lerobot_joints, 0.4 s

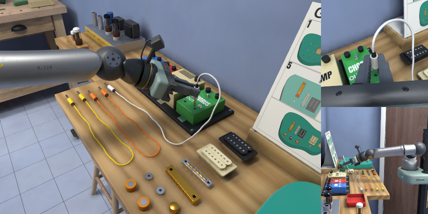R joints -86 77 -84 99 39 21 43, 642 251 116, 82 -39 -41, -43 -90 0, 12. Torso joints 470. Camera 266 -128 458, 46 65 -60, 82 -58 0
{"j1.pos": -86.5, "j2.pos": 77.0, "j3.pos": -83.6, "j4.pos": 98.7, "j5.pos": 39.0, "j6.pos": 21.5, "j7.pos": 43.3, "grip.pos": 11, "t1.pos": 470.4}

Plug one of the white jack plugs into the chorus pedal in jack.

{"j1.pos": -86.2, "j2.pos": 77.2, "j3.pos": -83.3, "j4.pos": 98.5, "j5.pos": 39.1, "j6.pos": 21.2, "j7.pos": 43.4, "grip.pos": 0, "t1.pos": 470.5}
